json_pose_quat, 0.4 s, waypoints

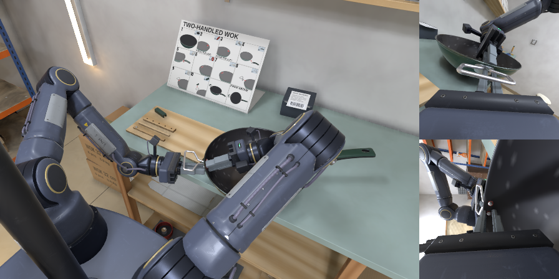R 434 -43 83, -52 78 -35, 33 -19 -92, 13. L 416 -18 68, 43 -90 -1, -87 -41 26, 7. Base. Camera -97 -350 746, 64 38 -67, 51 -86 0
{"right": {"position": [0.434, -0.043, 0.083], "rotation": [0.558, -0.763, -0.303, 0.119], "gripper": 0.013}, "left": {"position": [0.416, -0.018, 0.068], "rotation": [0.451, 0.645, -0.299, 0.540], "gripper": 0.007}, "base": [0.000, 0.000, 0.000]}

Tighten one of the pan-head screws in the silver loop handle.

{"right": {"position": [0.434, -0.045, 0.084], "rotation": [0.548, -0.544, -0.618, -0.148]}, "left": {"position": [0.417, -0.019, 0.068], "gripper": 0.005}}
